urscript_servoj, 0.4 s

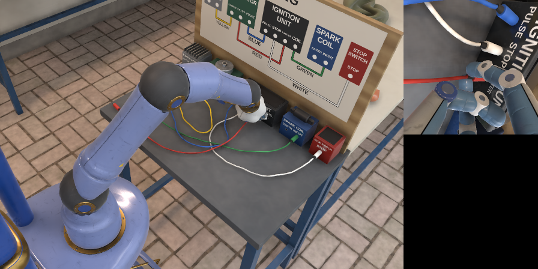R joints 35 29 27 103 17 22 -24, 638 -60 36, 54 20 -82, 84 -13 52, 15, tips 0 28 100, 9 -3 145, -8 -3 145. Torso joints 377. Base. Camera -163 -535 910, 52 44 -73, 69 -72 5
servoj([0.6096, 0.5148, 0.4715, 1.7963, 0.2979, 0.3763, -0.4257])
rq_move(228)
set_thumb([0.000, 0.028, 0.100])
set_index([0.009, -0.003, 0.145])
set_middle([-0.008, -0.003, 0.145])
set_torso([0.377])
set_base([0.000, 0.000, 0.0000])

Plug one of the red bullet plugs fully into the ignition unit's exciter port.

servoj([0.6240, 0.5093, 0.4844, 1.8146, 0.3057, 0.3570, -0.4367])
set_index([0.004, 0.010, 0.145])
set_middle([-0.002, 0.009, 0.145])
